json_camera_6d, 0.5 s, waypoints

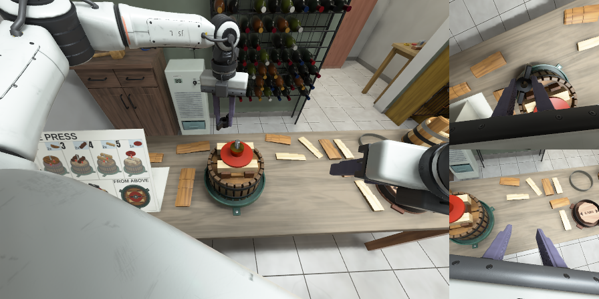R 268 50 331, 15 16 98, 96 23 -19, 56. L -1 -100 560, 0 64 77, 98 15 -13, 33. Base. Camera 576, 0 -64 -76
{"right": {"position": [0.268, 0.050, 0.331], "rotation": [0.250, -0.961, 0.116, 0.956, 0.227, -0.185], "gripper": 0.056}, "left": {"position": [-0.001, -0.100, 0.560], "rotation": [0.193, -0.756, 0.626, 0.981, 0.146, -0.125], "gripper": 0.033}, "base": [0.000, 0.000, 0.000]}

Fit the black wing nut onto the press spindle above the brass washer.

{"right": {"position": [0.268, 0.050, 0.331], "rotation": [0.250, -0.961, 0.116, 0.956, 0.227, -0.185], "gripper": 0.056}, "left": {"position": [0.022, -0.088, 0.464], "rotation": [0.517, -0.657, 0.549, 0.856, 0.393, -0.336], "gripper": 0.023}, "base": [0.000, 0.000, 0.000]}
